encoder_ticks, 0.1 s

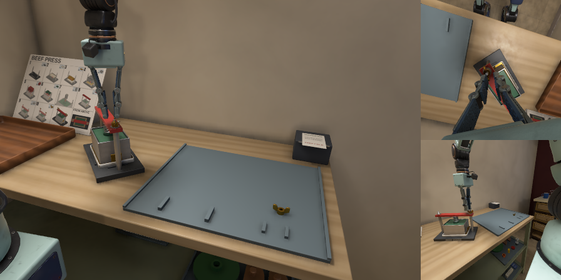R joints -34 20 -39 101 13 64 -33, 488 18 201, 0 0 -100, -41 91 0, 17. Torso joints 360. Base. Camera -173 -371 440, 90 15 -40, 18 -98 5
1657,2271,1602,3201,2200,2775,1668,17,360,0,0,2048

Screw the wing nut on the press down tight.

1663,2262,1598,3216,2196,2769,1658,34,360,0,0,2048
